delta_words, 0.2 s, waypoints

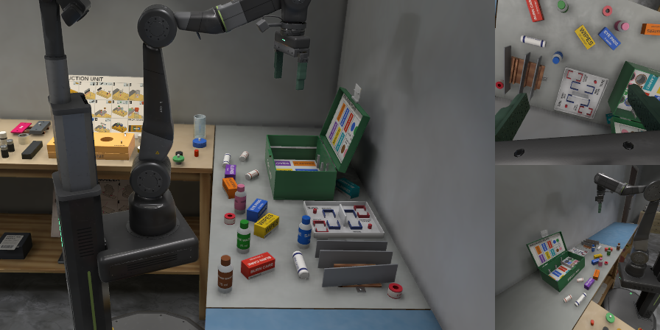R 127 345 1315, 0 100 0, -43 0 91, 110. Base. Camera 1642, 2 42 91, 100 -4 0

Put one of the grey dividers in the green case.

R right 50 down 60 near 30 cw 6 close 61 B500500500
